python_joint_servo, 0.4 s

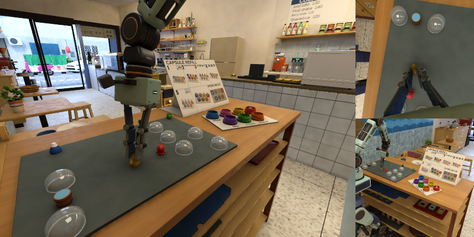R joints 11 35 27 107 -5 43 -97, 476 142 50, -8 19 -98, 91 40 1, 15. Torso joints 346. Base. Camera 135 304 272, 69 -63 -35, -67 -74 1
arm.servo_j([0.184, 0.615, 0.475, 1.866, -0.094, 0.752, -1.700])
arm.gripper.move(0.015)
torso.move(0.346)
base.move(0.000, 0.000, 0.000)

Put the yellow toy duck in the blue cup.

arm.servo_j([0.198, 0.577, 0.490, 1.860, -0.079, 0.794, -1.705])
arm.gripper.move(0.011)
